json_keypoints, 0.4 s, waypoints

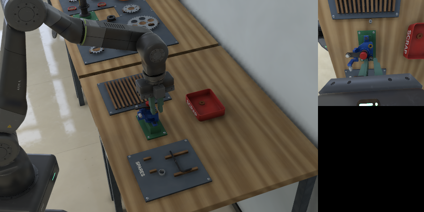R 528 171 84, 0 0 -100, 88 47 0, 14. Base. Camera 662 -853 941, -9 77 -63, 100 8 -5
{"arm": {"points": [527.9, 170.8, 203.7, 512.6, 163.1, 83.7, 543.2, 179.2, 83.7]}, "base": [0.0, 0.0, 0.000]}

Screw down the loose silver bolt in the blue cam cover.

{"arm": {"points": [532.0, 176.5, 203.3, 528.1, 159.7, 83.3, 535.3, 193.4, 83.3]}, "base": [0.0, 0.1, 0.000]}
